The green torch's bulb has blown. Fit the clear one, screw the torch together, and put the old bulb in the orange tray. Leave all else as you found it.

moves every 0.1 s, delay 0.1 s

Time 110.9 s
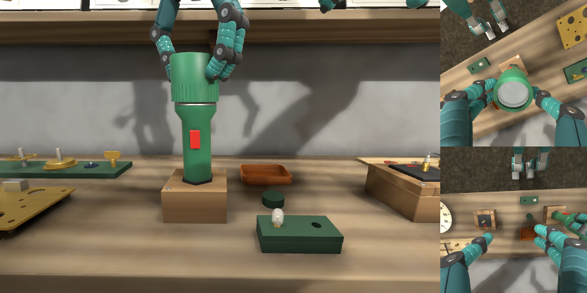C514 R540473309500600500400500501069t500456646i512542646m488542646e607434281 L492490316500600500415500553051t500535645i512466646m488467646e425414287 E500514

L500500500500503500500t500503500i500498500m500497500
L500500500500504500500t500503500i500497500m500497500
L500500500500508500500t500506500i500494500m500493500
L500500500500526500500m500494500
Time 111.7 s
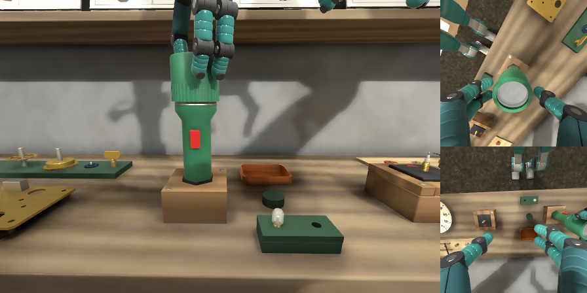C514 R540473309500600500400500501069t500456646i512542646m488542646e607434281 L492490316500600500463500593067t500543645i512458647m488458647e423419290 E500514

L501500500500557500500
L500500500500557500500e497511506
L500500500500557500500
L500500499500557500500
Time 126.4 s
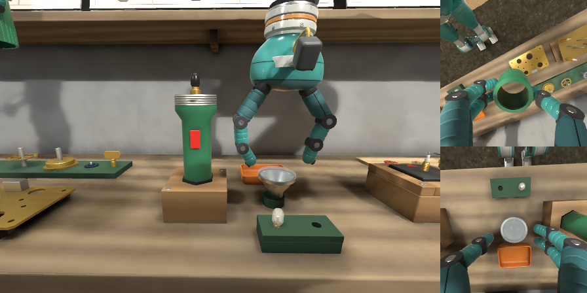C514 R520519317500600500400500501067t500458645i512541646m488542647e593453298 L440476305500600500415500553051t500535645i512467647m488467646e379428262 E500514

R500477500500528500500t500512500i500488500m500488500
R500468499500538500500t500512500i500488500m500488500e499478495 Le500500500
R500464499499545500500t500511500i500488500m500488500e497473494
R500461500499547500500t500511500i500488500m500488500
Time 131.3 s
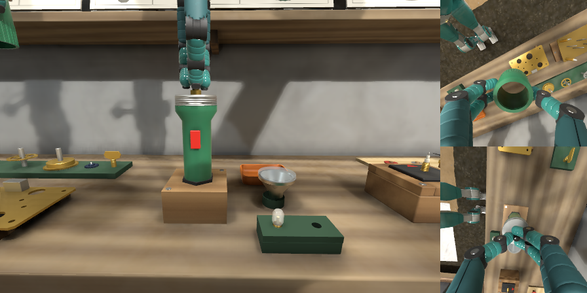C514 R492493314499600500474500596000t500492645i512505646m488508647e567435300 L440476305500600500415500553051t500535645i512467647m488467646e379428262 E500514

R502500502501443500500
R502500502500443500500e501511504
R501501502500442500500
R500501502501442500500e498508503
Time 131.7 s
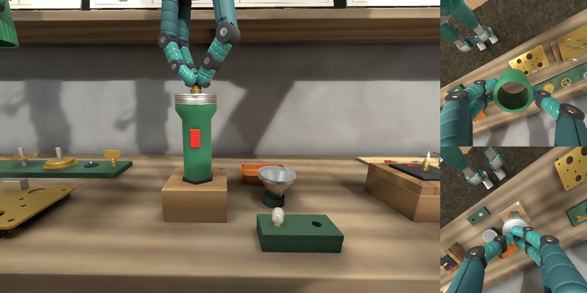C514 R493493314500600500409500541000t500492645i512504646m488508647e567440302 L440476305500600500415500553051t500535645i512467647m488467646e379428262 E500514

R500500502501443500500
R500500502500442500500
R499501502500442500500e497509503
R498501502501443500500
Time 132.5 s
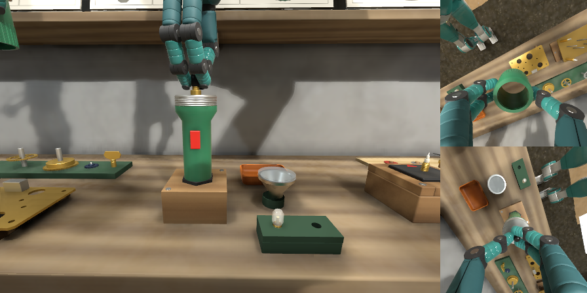C514 R492493316499600500476500403000t500493645i512504645m488508647e566448304 L440476305500600500415500553051t500535645i512467647m488467646e379428262 E500514

R498501499500442500500
R499501498500442500500e498504501
R499501498501442500500
R499501498501446500500
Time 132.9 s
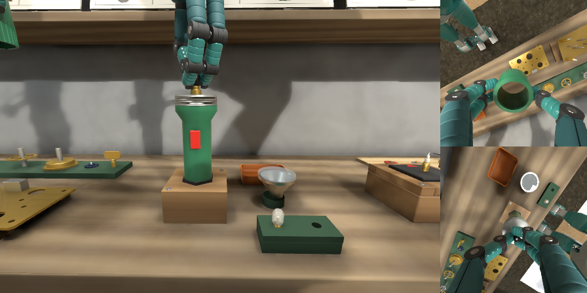C514 R491493316499600499551500414000t500492645i512504645m488508647e564450305 L440476305500600500415500553051t500535645i512467647m488467646e379428262 E500514

R500501499501467500500
R500501500500488500500
hold
hold
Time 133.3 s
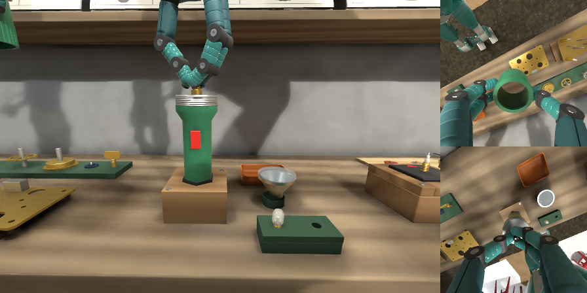C514 R491493315500600500592500460000t500492645i512503645m488508647e563452305 L440476305500600500415500553051t500535645i512467647m488467646e379428262 E500514

Rt500507497
Rt500503498i500501499m500496498
R500501499500502500500t500495500i500508501m500504499
R500501499500503500500t500490501i500513502m500509500
R500501500500504500500t500490501i500514502m500509500
R501500500500508500500i500513502m500509501
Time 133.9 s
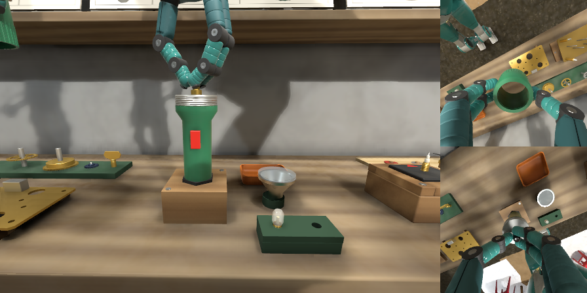C514 R491493315500600500591500459000t500490645i512505645m488509646e563453305 L440476305500600500415500553051t500535645i512467647m488467646e379428262 E500514

R501500501500527500500i500506500m500504500
R501500502500547500500i500501500m500501500e503491498
R501499502500555500500
R502499501500557500500
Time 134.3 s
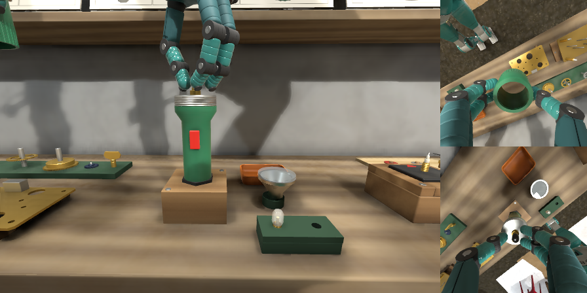C515 R491494316500600500568500426020t500482646i512519647m488518647e564451305 L440476305500600500415500553051t500535645i512467647m488467646e379428262 E500514

R502501500499557500500i500499500
R502500500499558500500e504491498
R502500500499557500500
R502499499499557500500
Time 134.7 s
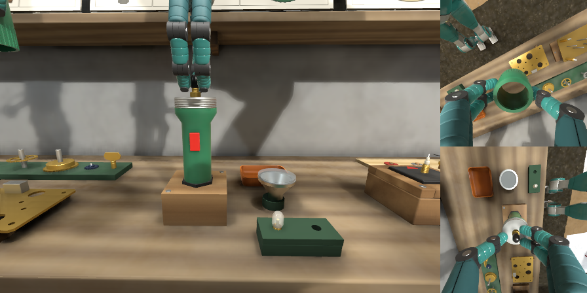C514 R492494316500600500487500401019t500481646i512517647m488517647e565448304 L440476305500600500415500553051t500535645i512467647m488467646e379428262 E500514

R502499499499557500500
R502501499499557500500e501489497
R501500498499557499500
R500499498500558500500
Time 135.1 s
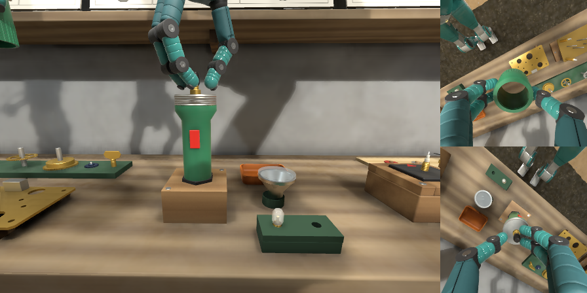C514 R493493316500600500416500445019t500481646i512517647m488517647e567444303 L440476305500600500415500553051t500535645i512467647m488467646e379428262 E500514

R500500498500557500500
R500499498499557500500e501491497
R500500498499557500500
R499500498499557500500e499488496
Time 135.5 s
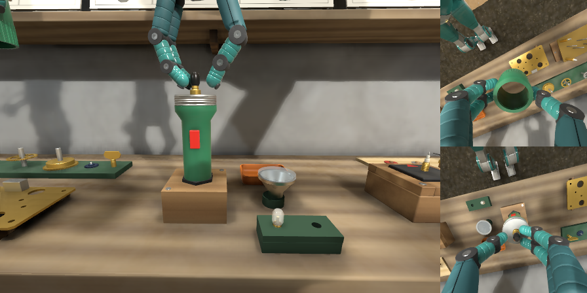C514 R493493315500600500404500529019t500481646i512517647m488517647e567441302 L440476305500600500415500553051t500535645i512467647m488467646e379428262 E500514

R498500499499557500500
R498499499500557500500
R498500499500557500500e497487495
R498500499499557500500
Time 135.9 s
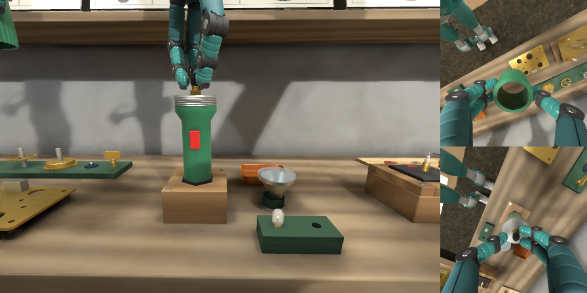C514 R492493314500600500461500592019t500481646i512517647m488517647e567436300 L440476305500600500415500553051t500535645i512467647m488467646e379428262 E500514

R498500500499557500500
R498500501500557500500
R498499501500557500500e496486494
R498500501499557501500
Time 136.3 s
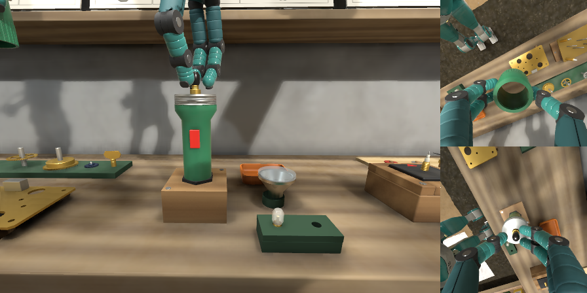C514 R492493314500600500535500594019t500481646i512517647m488517647e565431298 L440476305500600500415500553051t500535645i512467647m488467646e379428262 E500514

R498500502499557501500
R499500502499553500500e495487493
R499499501500533500500
R500499500500512500500
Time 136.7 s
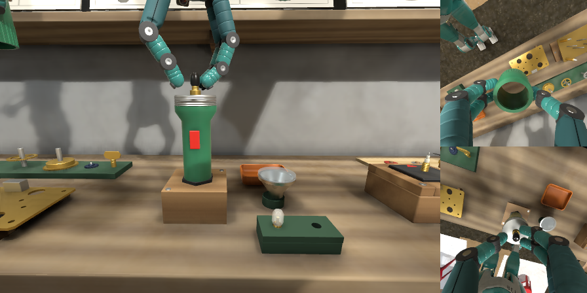C514 R491493314499600500594501535019t500481646i512517647m488517647e563425296 L440476305500600500415500553051t500535645i512467647m488467646e379428262 E500514

hold
hold
Rt500504500i500496500m500496500
Rt500505500i500495500m500495500
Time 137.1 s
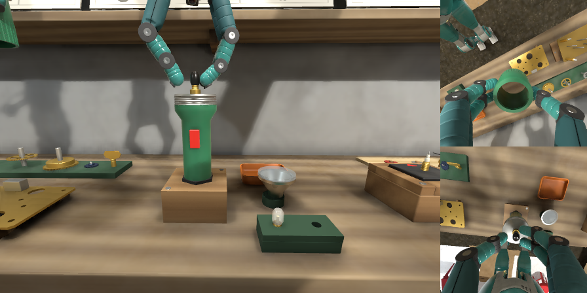C514 R491493315500600500599500515019t500481646i512517647m488517647e563424295 L440476305500600500415500553051t500535645i512467647m488467646e379428262 E500514

Rt500505500i500495500m500495500
Rt500505500i500495500m500495500
Rt500505500i500495500m500495500
Rt500505500i500495500m500495500
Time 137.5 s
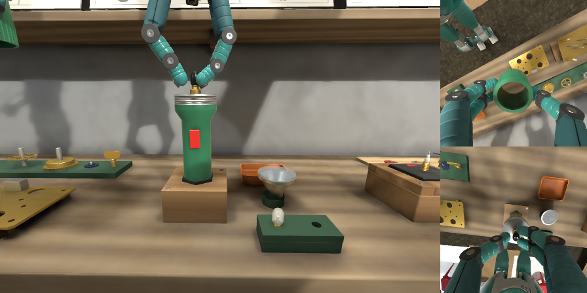C514 R491493315500600500599500515009t500487646i512512647m488512647e563424295 L440476305500600500415500553051t500535645i512467647m488467646e379428262 E500514

Rt500505500i500494500m500495500
Rt500501500i500499500m500494500
Rt500503499i500497499m500498499
Rt500506497i500495497m500496497
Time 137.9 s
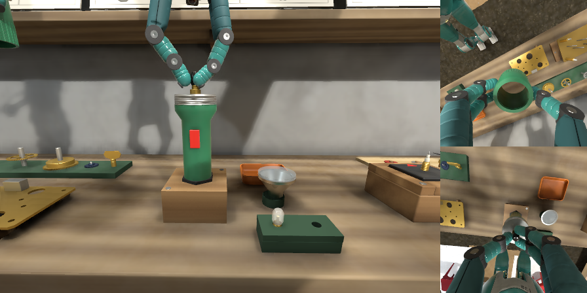C514 R491493315500600500599500515002t500490646i512509648m488508648e563424295 L440476305500600500415500553051t500535645i512467647m488467646e379428262 E500514

Rt500509495i500492496m500494496
Rt500507496i500494497m500495497
Rt500508497i500494498m500494498
hold
R500499500500496500500
R500500499501476500500
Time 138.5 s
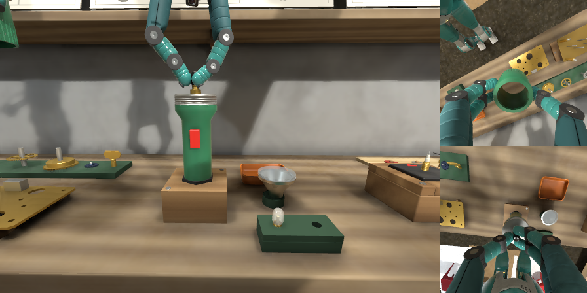C514 R491493315500600500599500515000t500492645i512507646m488508646e563424295 L440476305500600500415500553051t500535645i512467647m488467646e379428262 E500514

R501500499501454500500t500508496
R502500499501444500500i500494497m500493497e504512506
R502500498501443500500
R502500498501442500500
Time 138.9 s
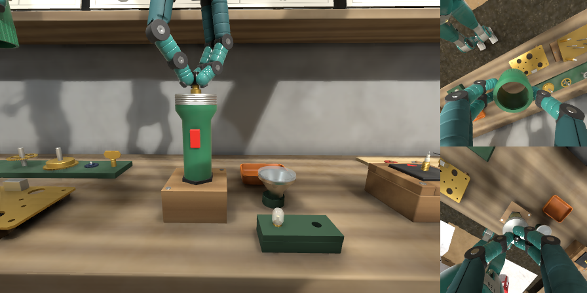C514 R491493314499600500574500567000t500492645i512507646m488508647e565428297 L440476305500600500415500553051t500535645i512467647m488467646e379428262 E500514

R502500499501442500500e503511505
R502500500500442500500
R502500500501442499500
R502500501501442500500e502510504
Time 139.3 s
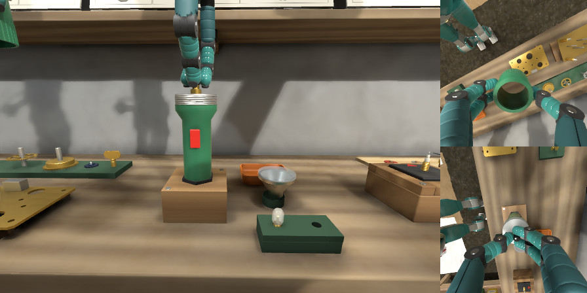C514 R492493314499600500495500600000t500492645i512506646m488508646e566434299 L440476305500600500415500553051t500535645i512467647m488467646e379428262 E500514

R502500501500442500500
R502500501500442500500
R501500502501443500500e501509503
R501500502501443500500
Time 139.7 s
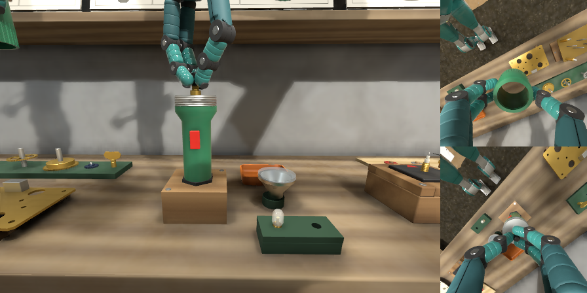C514 R493493314500600500427500568000t500492645i512506646m488508646e567439301 L440476305500600500415500553051t500535645i512467647m488467646e379428262 E500514

R501500502501442500500
R500500502500442500500e498509503
R500501502500443500500
R499501502501442500500
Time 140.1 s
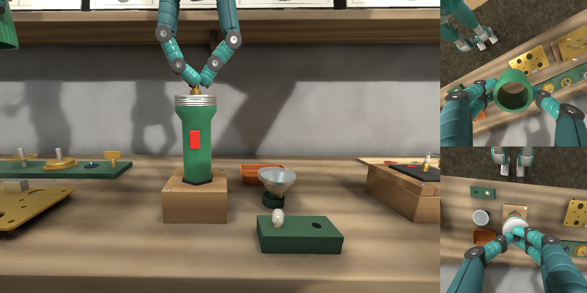C514 R493493315499600500403499477000t500492645i512506646m488508646e567443303 L440476305500600500415500553051t500535645i512467647m488467646e379428262 E500514

R499500501501442500500e498507502
R499500501501442500500
R498501501501442500500
R498501500501442500500e497507502
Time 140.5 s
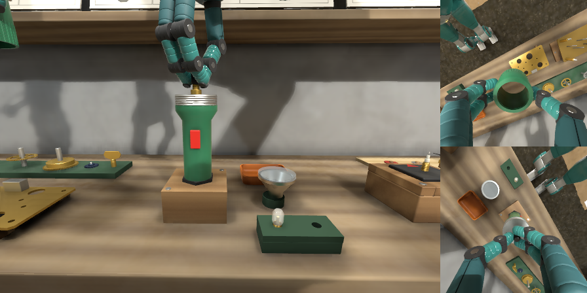C514 R493493316499600500456500410000t500492645i512506646m488508646e566447304 L440476305500600500415500553051t500535645i512467647m488467646e379428262 E500514

R498501500501442500500
R498501499500443500500
R498501499500443500500e497504501
R499501499501442500500
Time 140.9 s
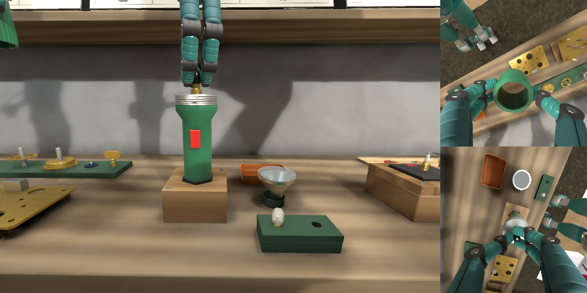C514 R492493316499600500541500409000t500492645i512506646m488508646e564450305 L440476305500600500415500553051t500535645i512467647m488467646e379428262 E500514

R499501498501446500500
R499501498500467500500
R500501499500488500500
hold
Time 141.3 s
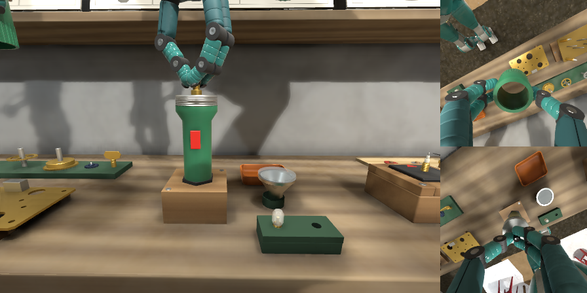C514 R491493315500600500591500459000t500492645i512506645m488507646e563453305 L440476305500600500415500553051t500535645i512467647m488467646e379428262 E500514

hold
Rm500494498
R500501500500502500500t500503498i500499499m500498498
Rt500496500i500506501m500504500
R500501500500503500500t500490500i500511501m500509500
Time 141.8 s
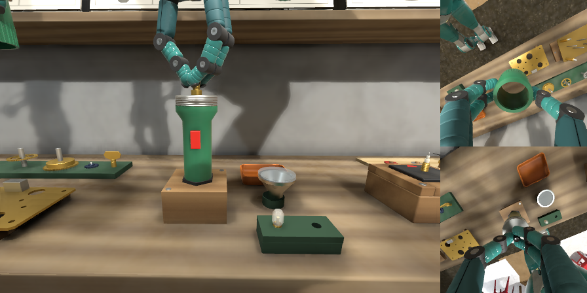C514 R491493315500600500592500461000t500492645i512506645m488508646e563453305 L440476305500600500415500553051t500535645i512467647m488467646e379428262 E500514

R500501500500504500500t500490501i500511502m500509501
R501500500500508500500i500511501m500509501
R501499501500527500500i500505500m500504500
R501499502500547500500t500499500i500501500m500501500e503491498
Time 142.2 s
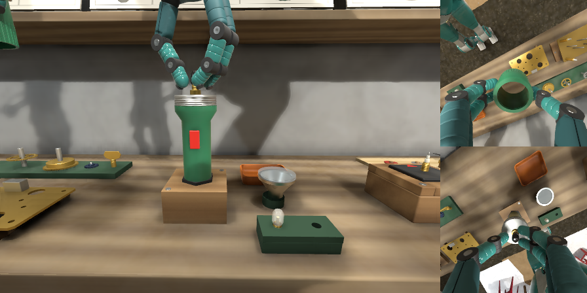C514 R491493315500600500589500454017t500483645i512516647m488516647e564453305 L440476305500600500415500553051t500535645i512467647m488467646e379428262 E500514

R501500502500555500500
R502500501499556500500
R502501500499558500500
R502500500499558500500e503490498
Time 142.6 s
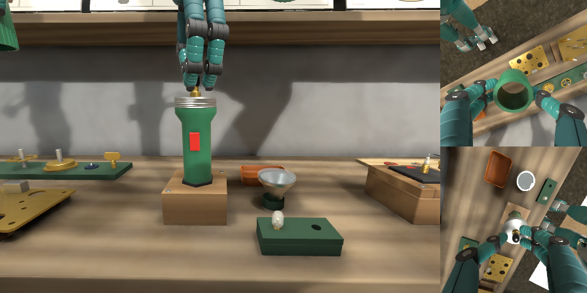C514 R492494316499600500531500405019t500482645i512517647m488517646e565450305 L440477305500600500415500553051t500535645i512467647m488467646e379428262 E500514

R502499500499557500500
R502499499499556500500
R502499499500557499500
R502501499499557499500e502490497
